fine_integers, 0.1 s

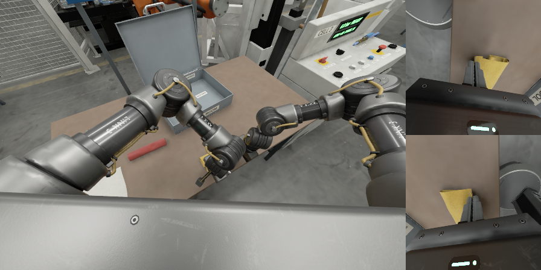R 414 -161 844, 12 17 -98, -83 -53 -20, 2. L 326 -36 845, 20 5 -98, 83 52 20, 2. Base. Head 2 58. Camera 119 1 1491, 53 2 -85, 4 -100 0
41353,-16105,84435,-25757,14028,-429,191,32596,-3624,84491,14435,26027,2096,161,0,0,0,362,10131

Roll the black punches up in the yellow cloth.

41307,-15989,84248,-26232,14292,-332,0,32341,-3641,84166,14642,26403,1549,0,2,0,-3,383,10132
